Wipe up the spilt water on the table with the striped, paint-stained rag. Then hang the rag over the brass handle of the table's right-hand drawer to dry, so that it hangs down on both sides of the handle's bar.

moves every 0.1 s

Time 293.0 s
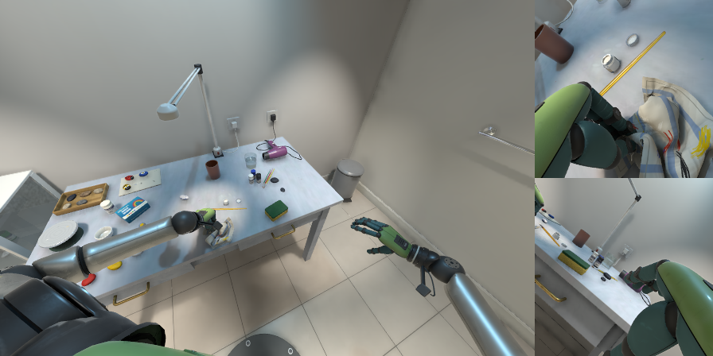C544 R588653331452574546446433551096t515488623i521606624m504606625r487607622l472604602e612617219 L443669353500600500488500401000t514461624i522452625m505453626r488453622l472451609e377597273

L510501498
L506501496
hold
hold
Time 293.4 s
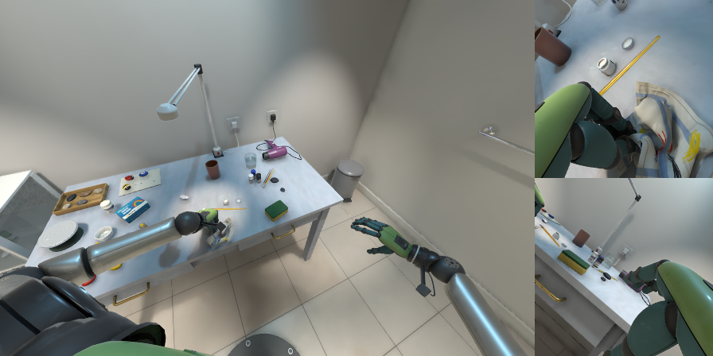C544 R588653331452574546446433551096t515488623i521606624m504606625r487607622l472604602e612617219 L445669352500600500488500401000t514461624i522452625m505452626r488453622l472451609e378599273

hold
L500496499
L500490498
L499479498e492484505
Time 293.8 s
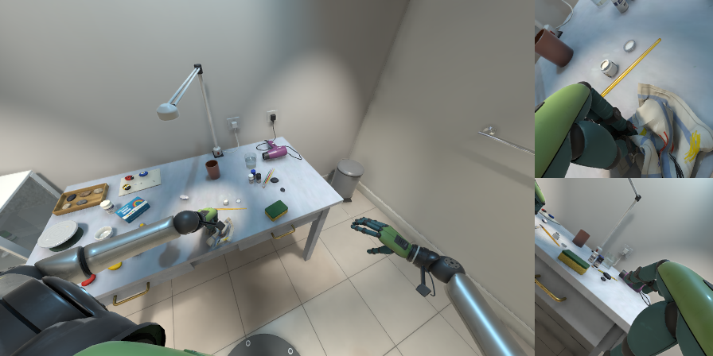C544 R588653331452574546446433551096t515488623i521606624m504606625r487607622l472604602e612617219 L445666352500600500488500401000t514461624i522452625m505453626r488453622l472451609e378598273

L499469498e489476507
L500463498e489473508
L502459498e490472509
L508457499e495479511
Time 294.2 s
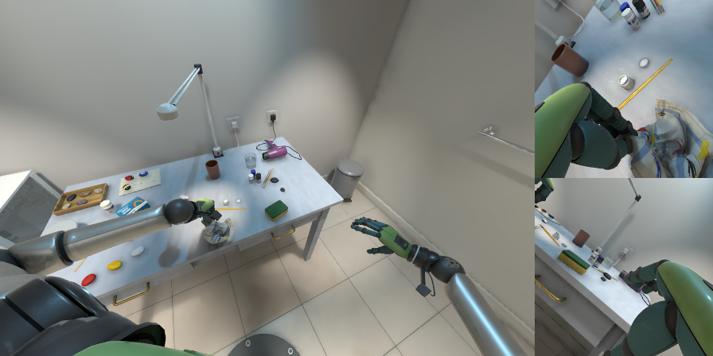C544 R588653331452574546446433551096t515488623i521606624m504606625r487607622l472604602e612617219 L445651351500600500488500401000t514461624i522452625m505452626r488453622l472451609e373587277

L516458500500499500500e502492513
L526460502
L533465503
L537467504
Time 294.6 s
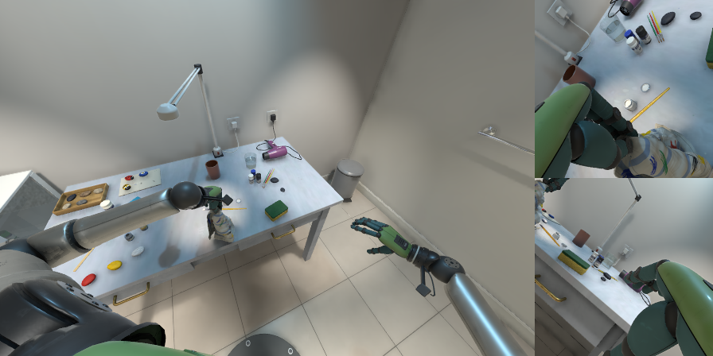C544 R588653331452574546446433551096t515488623i521606624m504606625r487607622l472604602e612617219 L457633352500600501488501401000t514461624i522452625m505452626r488453622l472451609e377590284

L540467505
L539469504
L538470504
L534472504
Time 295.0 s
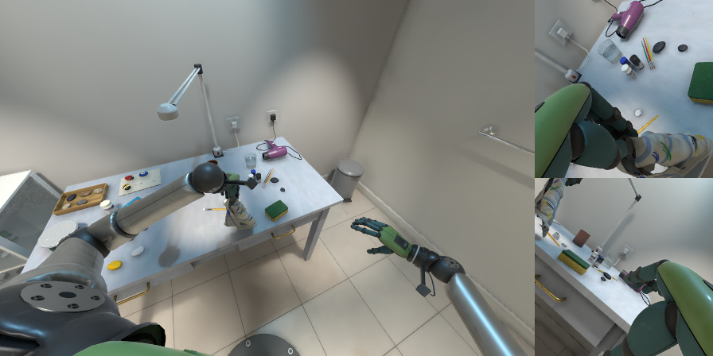C544 R588653331452574546446433551096t515488623i521606624m504606625r487607622l472604602e612617219 L474619353499600501488500401000t514461624i522452625m505452626r488453622l472451609e394601298

L527477503
L519484502
L512490502
L505496501500500499500
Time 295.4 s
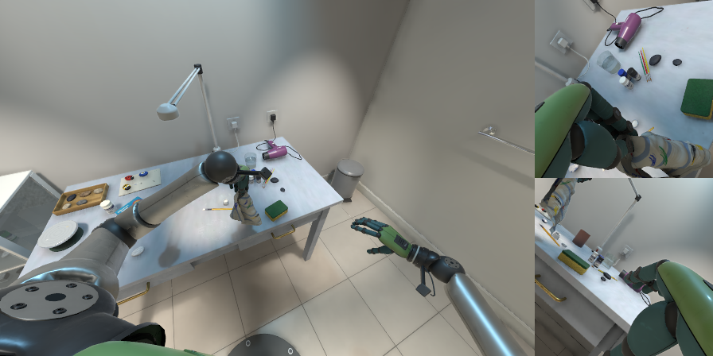C544 R588653331452574546446433551096t515488623i521606624m504606625r487607622l472604602e612617219 L481613354499600501488500401000t514461624i522452625m505452626r488453622l472451609e405603306

L501499500
L500500500
hold
hold
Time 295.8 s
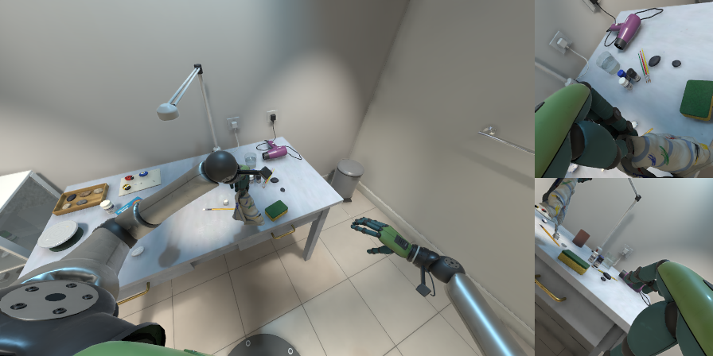C544 R588653331452574546446433551096t515488623i521606624m504606625r487607622l472604602e612617219 L481613354500600500488500401000t514461624i522452625m505452626r488453622l472451609e405604306

hold
hold
hold
hold
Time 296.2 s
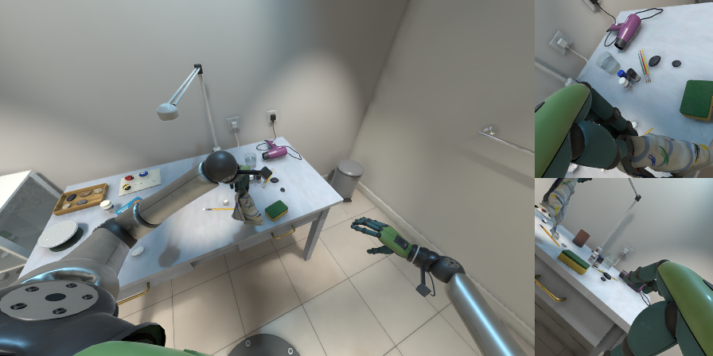C544 R588653331452574546446433551096t515488623i521606624m504606625r487607622l472604602e612617219 L481613354500600500488500401000t514461624i522452625m505452626r488453622l472451609e405604306

hold
hold
hold
hold
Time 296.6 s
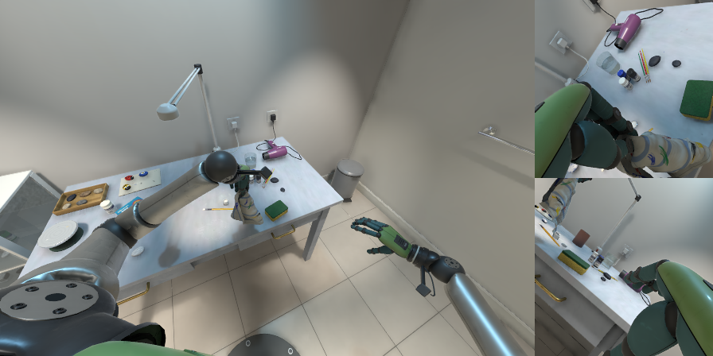C544 R588653331452574546446433551096t515488623i521606624m504606625r487607622l472604602e612617219 L481613354500600500488500401000t514461624i522452625m505452626r488453622l472451609e405604306

hold
hold
hold
hold
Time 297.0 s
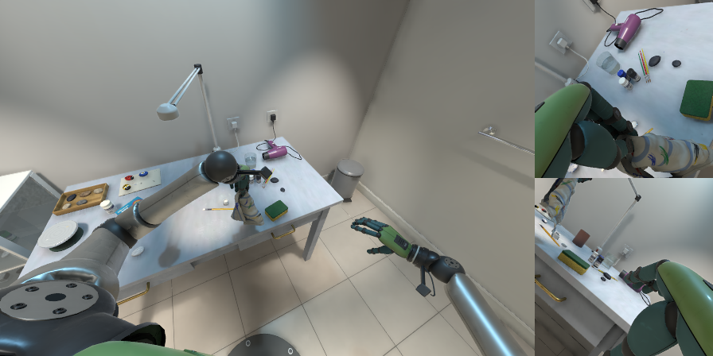C544 R588653331452574546446433551096t515488623i521606624m504606625r487607622l472604602e612617219 L481613354500600500488500401000t514461624i522452625m505452626r488453622l472451609e405604306

hold
hold
hold
hold
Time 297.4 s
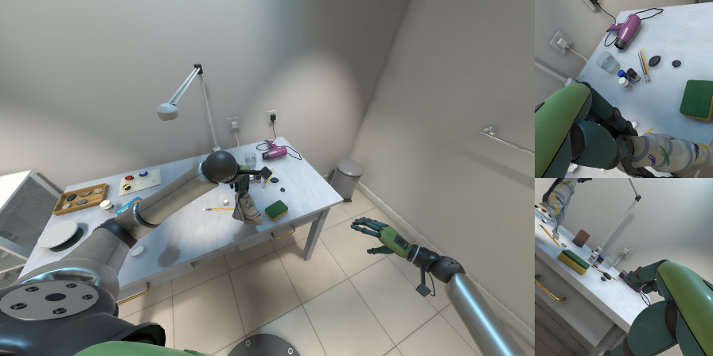C544 R588653331452574546446433551096t515488623i521606624m504606625r487607622l472604602e612617219 L481613354500600500488500401000t514461624i522452625m505452626r488453622l472451609e405604306

hold
hold
hold
hold
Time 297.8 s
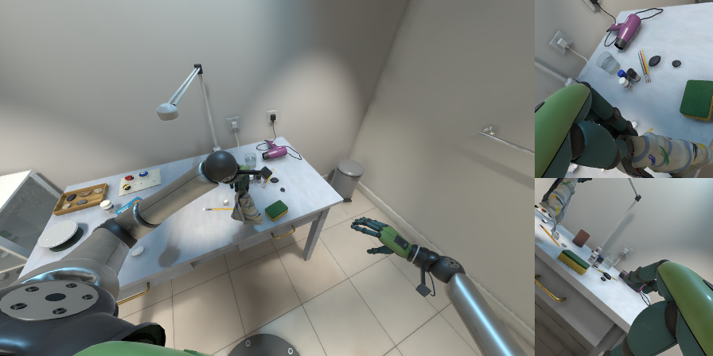C544 R588653331452574546446433551096t515488623i521606624m504606625r487607622l472604602e612617219 L481613354500600500488500401000t514461624i522452625m505452626r488453622l472451609e405604306

hold
hold
hold
hold
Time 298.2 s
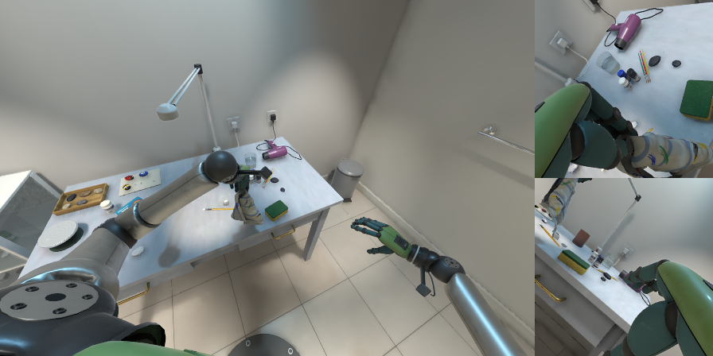C544 R588653331452574546446433551096t515488623i521606624m504606625r487607622l472604602e612617219 L481613354500600500488500401000t514461624i522452625m505452626r488453622l472451609e405604306

hold
hold
hold
hold
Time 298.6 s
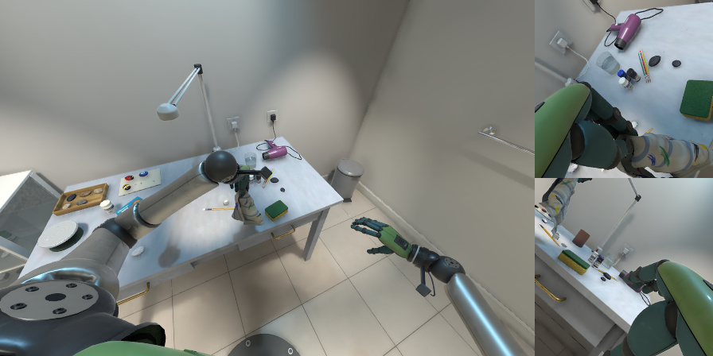C544 R588653331452574546446433551096t515488623i521606624m504606625r487607622l472604602e612617219 L481613354500600500488500401000t514461624i522452625m505452626r488453622l472451609e405604306

hold
hold
hold
hold
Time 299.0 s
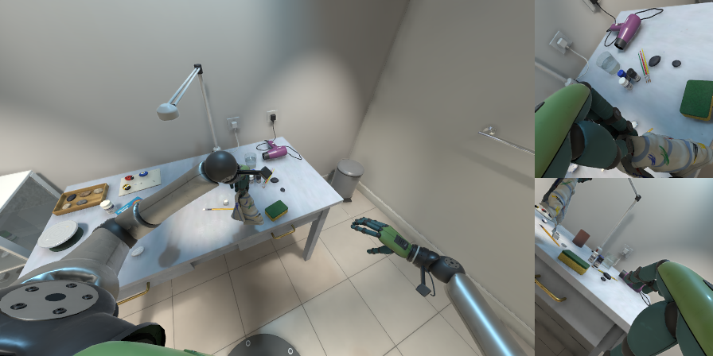C544 R588653331452574546446433551096t515488623i521606624m504606625r487607622l472604602e612617219 L481613354500600500488500401000t514461624i522452625m505452626r488453622l472451609e405604306

hold
hold
hold
hold
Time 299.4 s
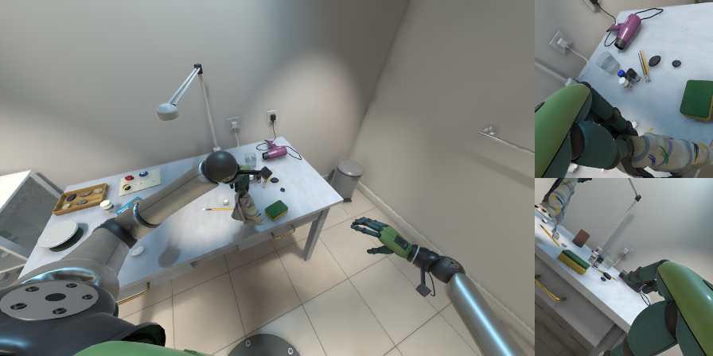C544 R588653331452574546446433551096t515488623i521606624m504606625r487607622l472604602e612617219 L481613354500600500488500401000t514461624i522452625m505452626r488453622l472451609e405604306

hold
hold
hold
L504500498500502500500
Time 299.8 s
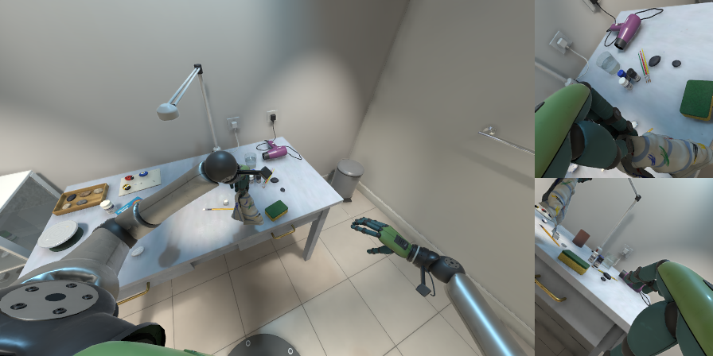C544 R588653331452574546446433551096t515488623i521606624m504606625r487607622l472604602e612617219 L481613354500600500488500401000t514461624i522452625m505452626r488453622l472451609e405604306

L509500496500504501500
L517500492501507501500
L524500489501511501500
L531500485501515501500
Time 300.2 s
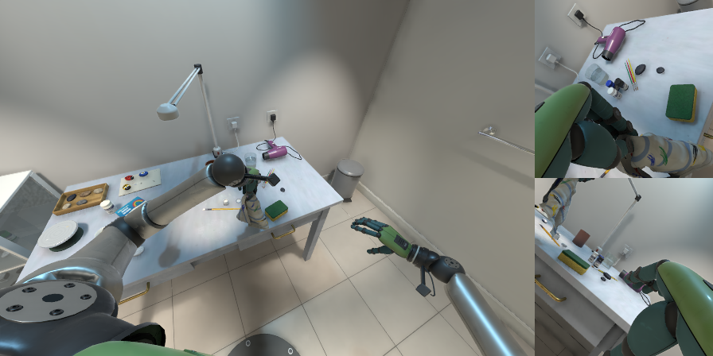C544 R588653331452574546446433551096t515488623i521606624m504606625r487607622l472604602e612617219 L489613350499600502475501403000t514461624i522452625m505452626r488453622l472451609e409605308

R500501500 L536500483502517502500
R497504499 L538500482502518502500
R492510499500501501500 L538500482502518502500e522502510
R484519498501503501500 L538503482502518501500e522502509
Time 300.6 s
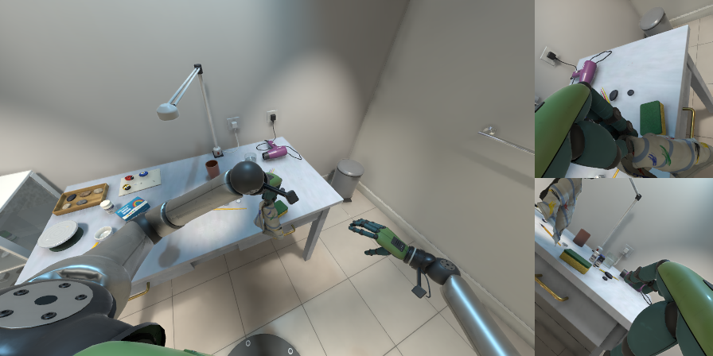C544 R586656331452574547447433552096t515488623i521606624m504606625r487607622l472604602e611619218 L506613343496600506450503413000t514461624i522452625m505452626r488453622l472451609e419607312

R477527496502505501500 L537507484502517501500
R470535495502506501500 L532518487501514501500
R467538495502507502500e472521490 L524530492501509501500
R464541494502507502500 L516537498
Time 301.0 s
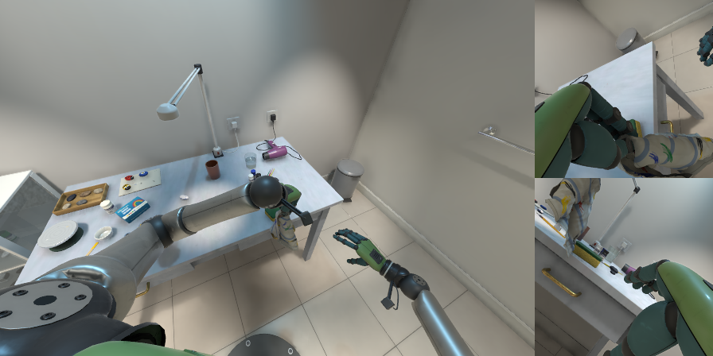C544 R572671329455571554454430554096t515488623i521606624m504606625r487607622l472604602e601627214 L518623338496600508435504424000t514461624i522452625m505452626r488453622l472451609e426610312

R465541494502507502500 L510535503501501500500
R465541495502507501500 L503529509502501500500
R466541495502507501500 L498523514503500501500
R469537495502506501500 L495515517504500501500
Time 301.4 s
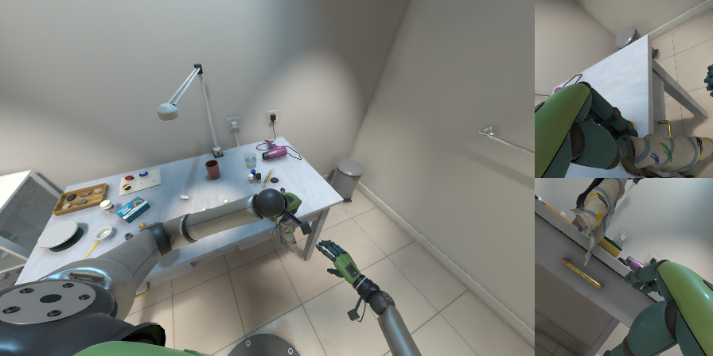C544 R559687327458569559460427556096t515488623i521606624m504606625r487607622l472604602e583636212 L520633342495599511435505424000t514461624i522452625m505452626r488453622l472451609e425613309

R473531495502505501500e468509503 L494508517504500502500
R480522497501504501500 L493504515503500502500
R489513498 L495502511503500501500
R495506499500501500500
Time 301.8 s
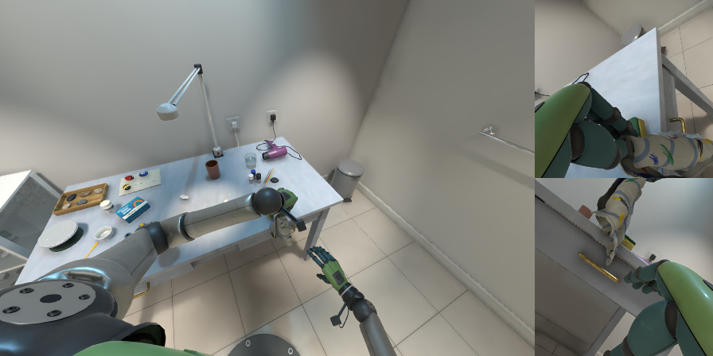C544 R550697325461567563465426557096t515488623i521606624m504606625r487607622l472604602e572639213 L517636349492598516435507424000t514461624i522452625m505452626r488453622l472451609e423612309

L499500501
hold
hold
hold
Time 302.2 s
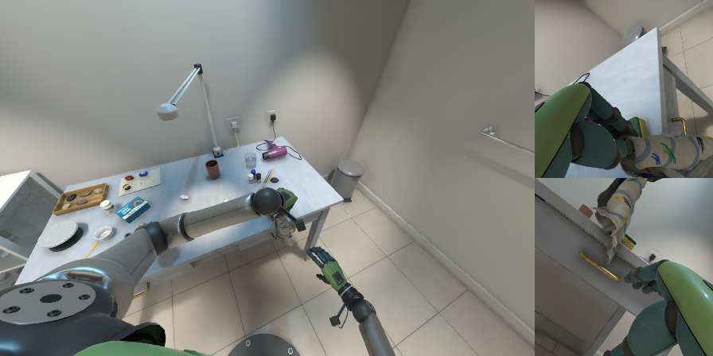C544 R550697325461567563465426557096t515488623i521606624m504606625r487607622l472604602e572639213 L517636349493598516435507424000t514461624i522452625m505452626r488453622l472451609e423612309

R489494500 L501501502
R477488501 L501502504
R470487508 L500502505
R471489517 L500502505
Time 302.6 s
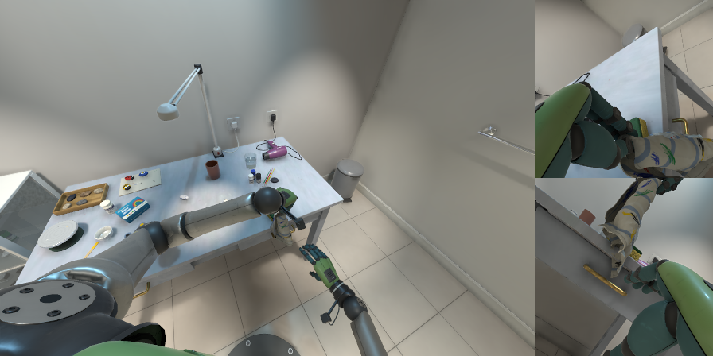C544 R542693327461567563465426557096t515488623i521606624m504606625r487607622l472604602e569640212 L517637350493598516435507424000t514461624i522452625m505452626r488453622l472451609e423612309

R471492530e489500525 L500502504
R473495538e487498537 L501501502
R478500538e485496541
R484506533e485493540 L500501500
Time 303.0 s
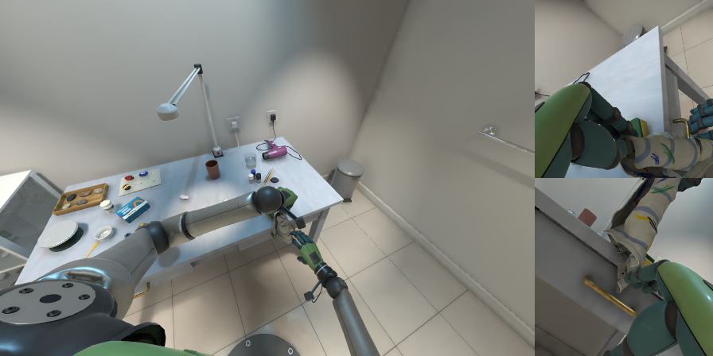C544 R530692343461567563465426557096t515488623i521606624m504606625r487607622l472604602e563639225 L517637351493598516435507424000t514461624i522452625m505452626r488453622l472451609e423612309

R489511526e488491538 L500506500
R491514521e491489537 L500512500
R494517512e495489532 L500517500
R497518505e497489527 L500518500
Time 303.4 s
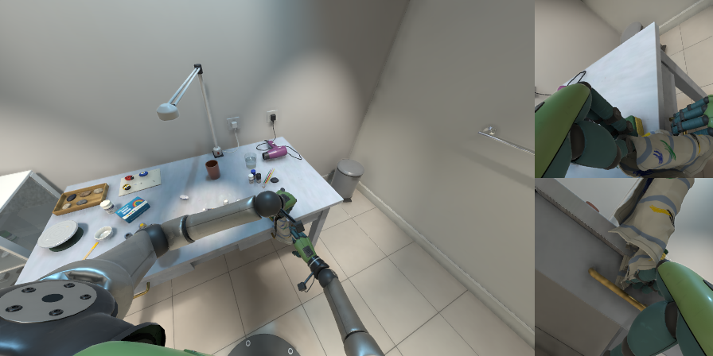C544 R526698350461567563465426557096t515488623i521606624m504606625r487607622l472604602e559634241 L517643351492598516435507424000t514461624i522452625m505452626r488453622l472451609e423613307

R501512499e498495513 L500515500
R503503496 L500511500
R507496487 L500506500
R511494479 L500504500
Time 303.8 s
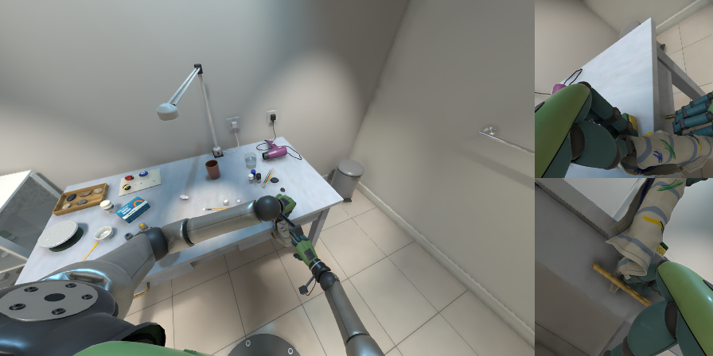C544 R528699348461567563465426557096t515488623i521606624m504606625r487607622l472604602e559635240 L517647351493598516435507424000t514461624i522452625m505452626r488453622l472451609e422615306

R516501473
R521509472
R530509474
R535501477
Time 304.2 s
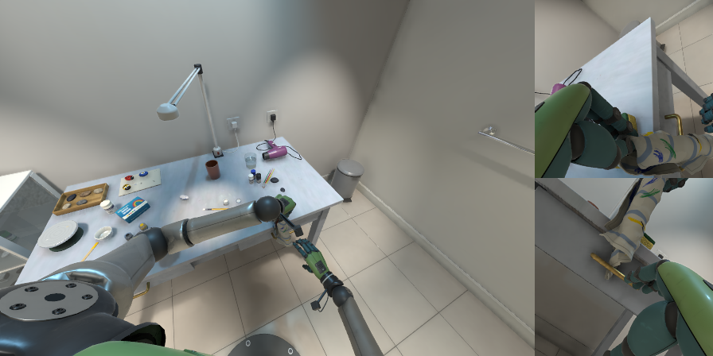C544 R540701335462567563465426557096t515488623i521606624m504606625r487607622l472604602e565638227 L517647352493598516435508424000t514461624i522452625m505452626r488453622l472451609e422615306

R533493481e524501476
R525487485e522499477
R513489492e513499486
R504496497
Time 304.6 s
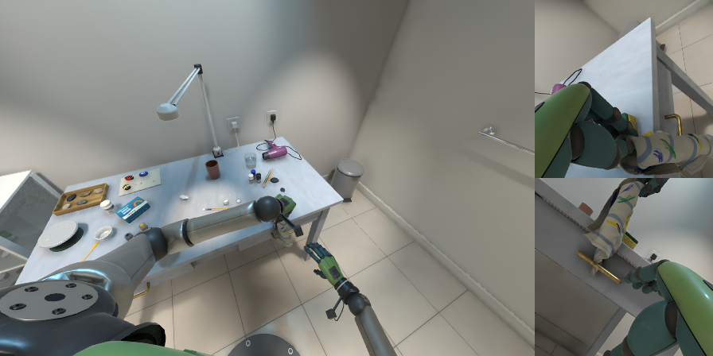C544 R548697330461567563465426557096t515488623i521606624m504606625r487607622l472604602e574638218 L517647352493598516435508424000t514461624i522452625m505452626r488453622l472451609e422615306

hold
hold
R488494498 L507501503
R475488497 L515503506
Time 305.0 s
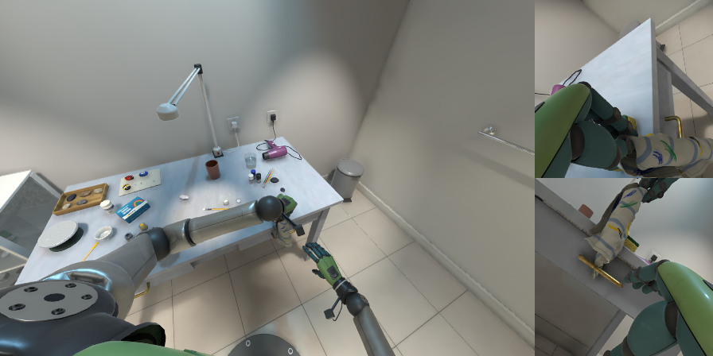C544 R545695330461567563465426557096t515488623i521606624m504606625r487607622l472604602e573638217 L519648353493598516435508424000t514461624i522452625m505452626r488453622l472451609e423615306

R470487502 L518504508
R471489510 L517504508
R474492520 L513503506
R476495528e488499527 L509502504
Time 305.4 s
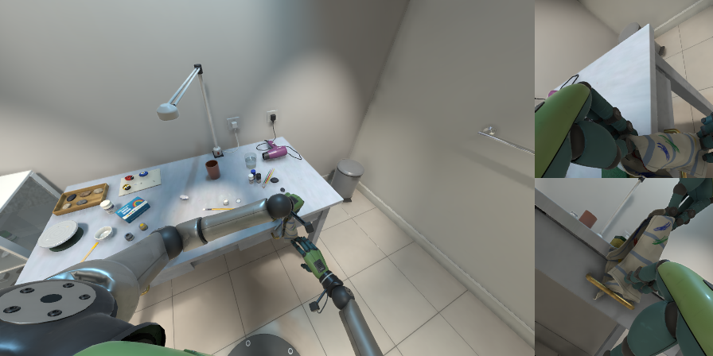C544 R533691336461567563465426557096t515488623i521606624m504606625r487607622l472604602e568639218 L526649355493598516435507424000t514461624i522452625m505452626r488453622l472451609e431616308

R481500531e488496534 L504501502
R486505531e485494537 L501501501
R488511527e484492538 L500506500
R490515521e487490537 L499512500
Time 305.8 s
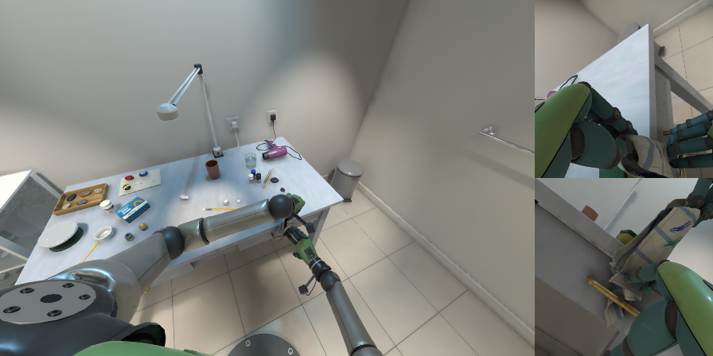C544 R526695348461567563465426557096t515488623i521606624m504606625r487607622l472604602e561637233 L526651356493598516435507424000t514461624i522452625m505452626r488453622l472451609e432617308

R495518512e491490531 L499516499
R499518505e491491524 L500518499
R500511499 L501515500
R501502495 L501510501
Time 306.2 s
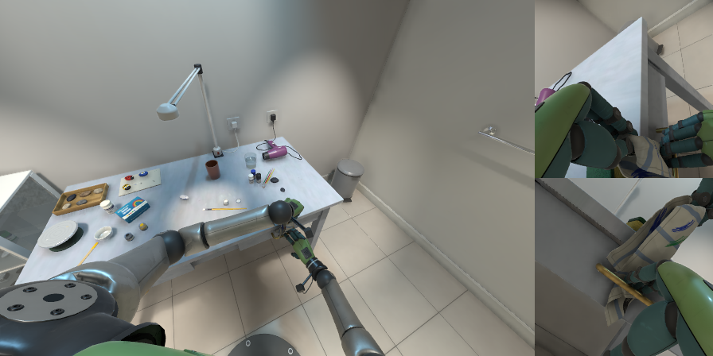C544 R525700350461567563465426557096t515488623i521606624m504606625r487607622l472604602e558633243 L527657356493598516435508424000t514461624i522452625m505452626r488453622l472451609e432618306

R507496487 L502506501
R511494479 L504505501
R516501474 L505502501
R521510473 L505500502
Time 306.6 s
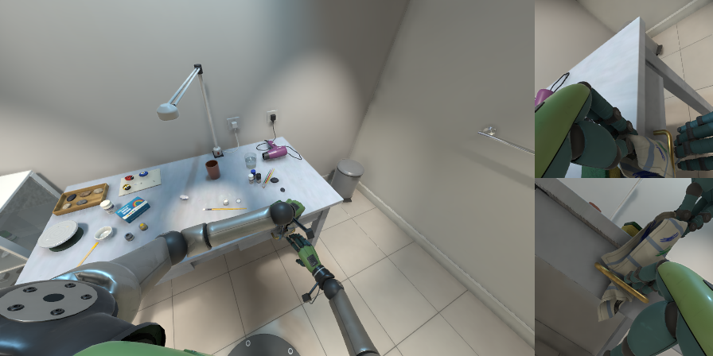C544 R531700340461567563464426557096t515488623i521606624m504606625r487607622l472604602e562637232 L528659356493598516435508424000t514461624i522452625m505452626r488453622l472451609e433619305

R530508474 L504500503
R536502476e523502477 L504500502
R534493481e525500476 L503500501
R524487486e521499477 L502500501
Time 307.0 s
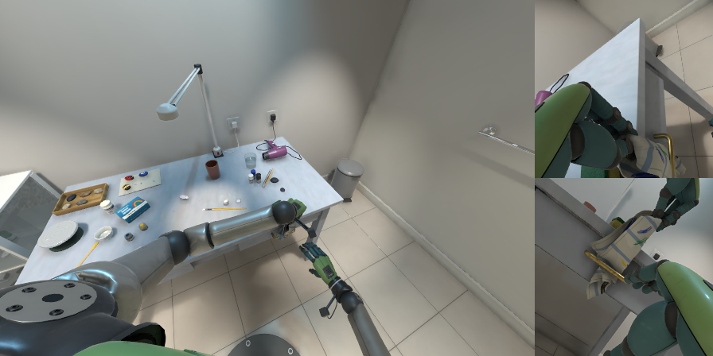C544 R545699331461567563465426557096t515488623i521606624m504606625r487607622l472604602e570638222 L530659357493598516435507424000t514461624i522452625m505452626r488453622l472451609e435619306

R513489491
R504496497
hold
hold
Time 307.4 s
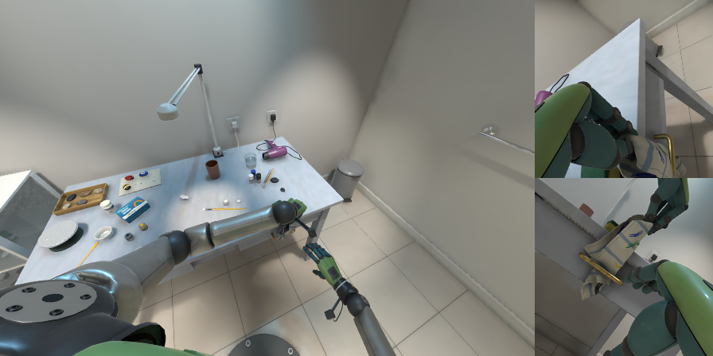C544 R547697330461567563465426557096t515488623i521606624m504606625r487607622l472604602e574638218 L530659357493598516435508424000t514461624i522452625m505452626r488453622l472451609e435619306

hold
R486494497 L503499501
R472488495 L505500502
R466487500 L505500502
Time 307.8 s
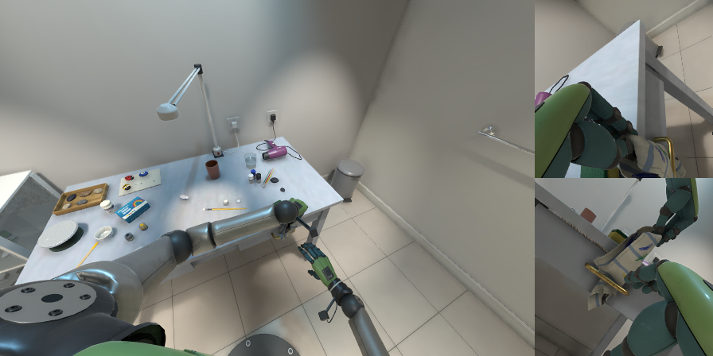C544 R541695329461567563465426557096t515488623i521606624m504606625r487607622l472604602e572639214 L531659358493598516435508424000t514461624i522452625m505452626r488453622l472451609e437619306

R468489509 L505500503
R471492519e488501515 L504500503
R475495527e488499526 L503500501
R480500532e485497533
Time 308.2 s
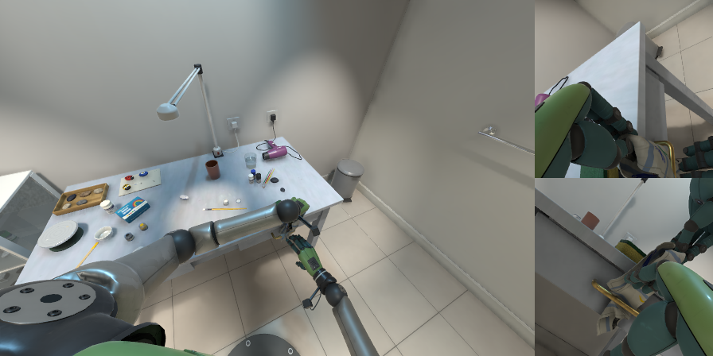C544 R527691338461567563465426557096t515488623i521606624m504606625r487607622l472604602e566639220 L533659359493598516435508424000t514461624i522452625m505452626r488453622l472451609e438619307

R484505531e483495536 L501501500
R488511528 L500506500
R490515523 L500511500
R493517514e490489533 L499516499
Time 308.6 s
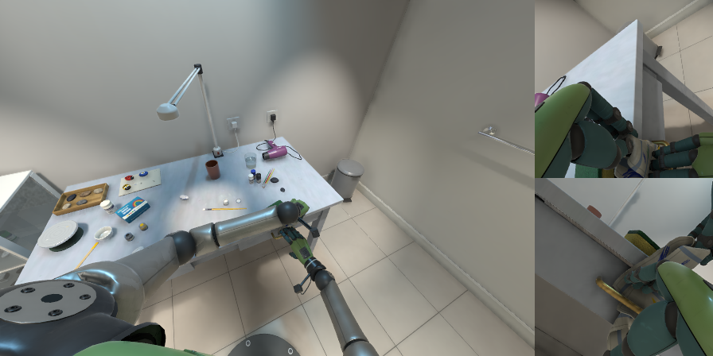C544 R522696349461567563465426557096t515488623i521606624m504606625r487607622l472604602e558636236 L533662359493598516435508424000t514461624i522452625m505452626r488453622l472451609e439620306

R497518506e493490527 L498519499
R500514501 L497515499
R500507498 L496510498
R507497488 L497505498
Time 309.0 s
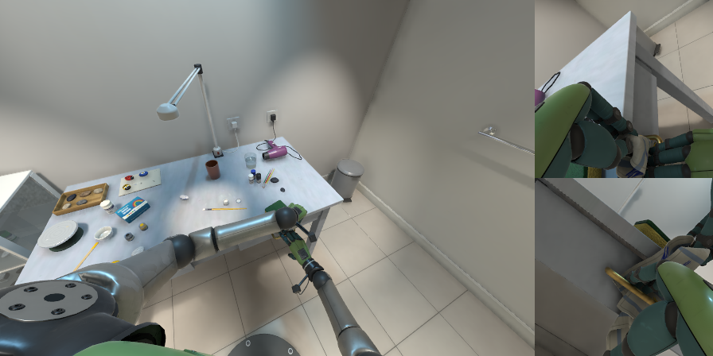C544 R522701349461567563465426557096t515488623i521606624m504606625r487607622l472604602e556633244 L532668358493598516435508424000t514461624i522452625m505452626r488453622l472451609e438621304

R513491476 L499502499
R518498469
R522508469
R530508473
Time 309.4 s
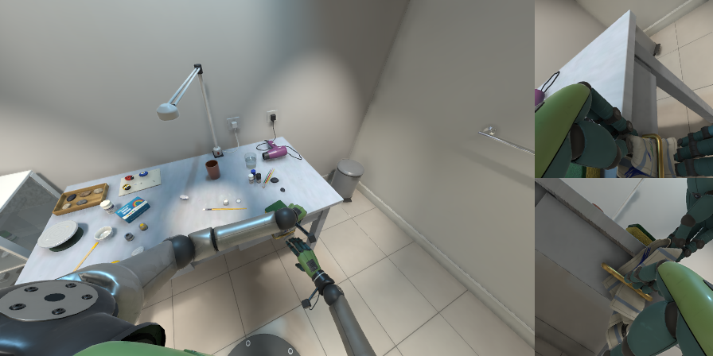C544 R531701336461567563464426557096t515488623i521606624m504606625r487607622l472604602e562638228 L531669358493598516435508424000t514461624i522452625m505452626r488453622l472451609e438621304

R536502475e523502476 L500500500
R534492480e526500475
R525486485e522499477
R514490492e513499486
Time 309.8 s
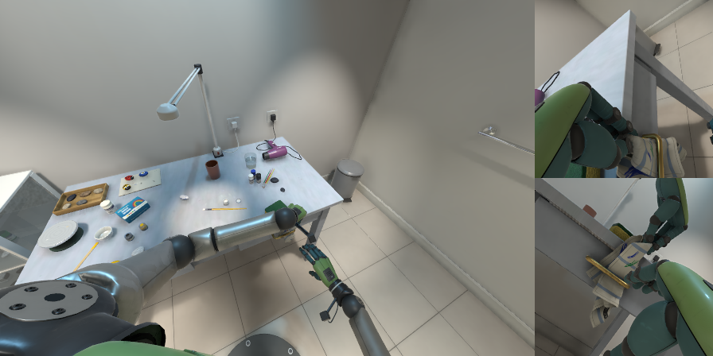C544 R543698329461567563465426557096t515488623i521606624m504606625r487607622l472604602e572638217 L531669358493598516435508424000t514461624i522452625m505452626r488453622l472451609e438621304

R504497498
hold
R500500500
hold
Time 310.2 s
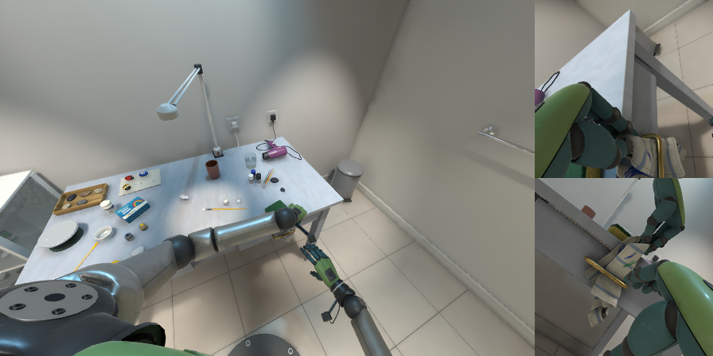C544 R544697328461567563465426557096t515488623i521606624m504606625r487607622l472604602e573638216 L531669358493598516435508424000t514461624i522452625m505452626r488453622l472451609e438621304

hold
R503499500
R509498501500498500500
R519495503499496499500 L500500500501501501500
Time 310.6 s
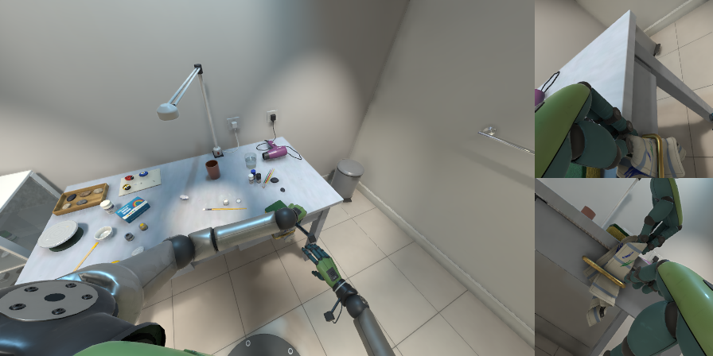C544 R547697329460567562463426556096t515488623i521606624m504606625r487607622l472604602e574638216 L531669358493598516435508424000t514461624i522452625m505452626r488453622l472451609e438621304

R529493505498493499500 L501501499502501501500
R538489506498491499500 L501501499505500502500e501500500
R545487506498489499500 L501502498508500504500
R546487506498489498500 L501503497512500506500
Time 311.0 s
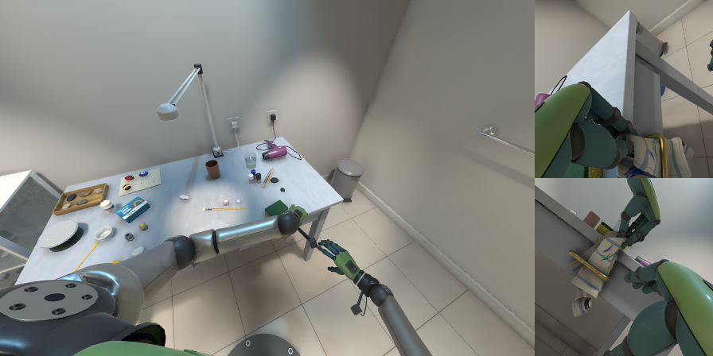C544 R564692331453570554454428553096t515488623i521606624m504606625r487607622l472604602e587633224 L531669358488596525434512425000t514461624i522452625m505452626r488453622l472451609e438622303

R540489506498491498500e527481526 L501505496514500506500
R530492505498493499500 L500508496515500507500
R520495503499495499500 L499513495516500507500
R509497501 L499515494515500507500
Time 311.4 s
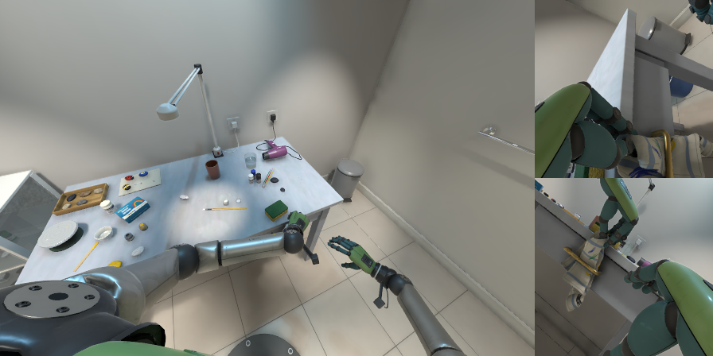C544 R575689332450572548448430549096t515488623i521606624m504606625r487607622l472604602e595626233 L531673357479586546433521429000t514461624i522452625m505452626r488453622l472451609e441625299

L498515494513500506500
R501500500499500500500 L498515495511501505500
L497517496509501504500
L497517496506500502500
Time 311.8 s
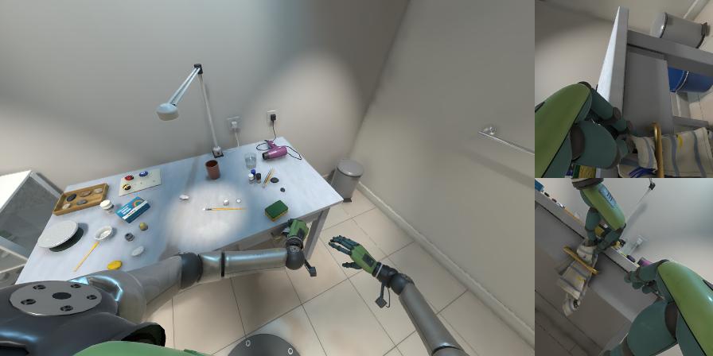C544 R576689332450572548448431550096t515488623i521606624m504606625r487607622l472604602e596625234 L530680355473576559431527433000t514461624i522452625m505452626r488453622l472451609e443628295

L497516495504500502500
L498514493503500501500
L500512489
L500512488e502502496
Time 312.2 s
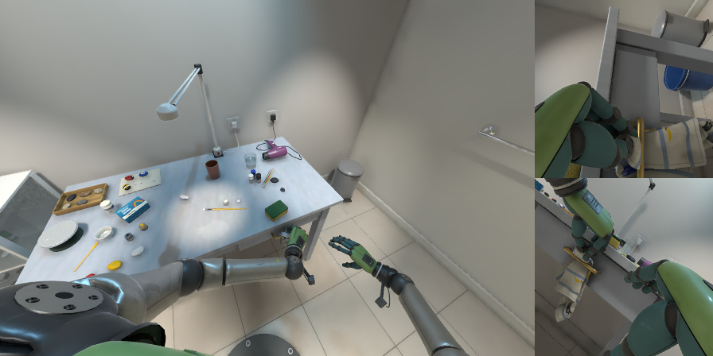C544 R576689332450572548448431550096t515488623i521606624m504606625r487607622l472604602e596626234 L529685352472574561431529434000t514461624i522452625m505452626r488453622l472451609e444630291

L500512490
L500512492
L500512494
L500508498
